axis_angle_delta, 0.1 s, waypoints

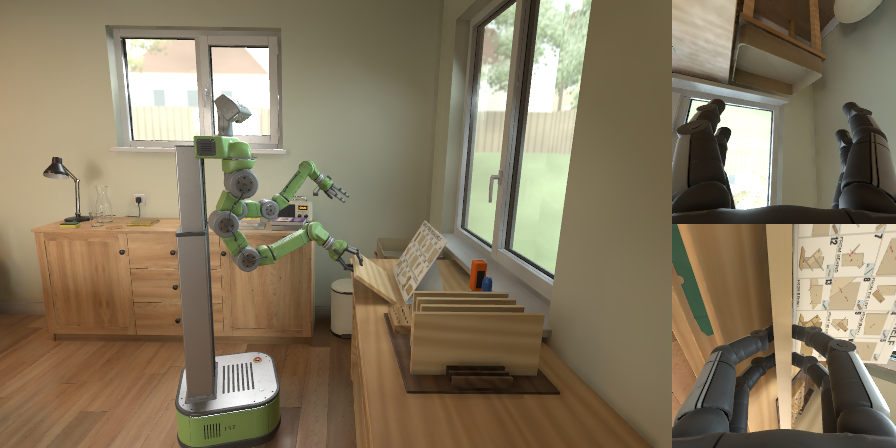R 576 -186 837, 78 -22 -59, 57 -16 81, 8, tips 18 -12 146, 18 12 146, -18 12 146, -18 -12 146. L 631 344 1069, 75 16 -64, -21 98 0, 126, tips 18 74 147, 18 -74 147, -18 -74 147, -18 74 147. Base. Camera 37 -1741 1362, 26 94 -20, 96 -27 1

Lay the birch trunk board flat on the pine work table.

right position: -2.5 0.6 -4.6; rotation: -0.27 -0.96 0.00 16.9; gripper: 0.0; thumb: 0.0 3.4 -2.3; index: 0.0 -4.7 -3.9; middle: 0.0 -4.8 -3.9; ring: 0.0 4.6 -3.8
left position: 0.1 0.0 0.0; rotation: -0.29 -0.32 -0.90 0.3; thumb: 0.0 0.0 0.0; ring: 0.0 0.0 0.0
base: 0.0 0.0 0.0
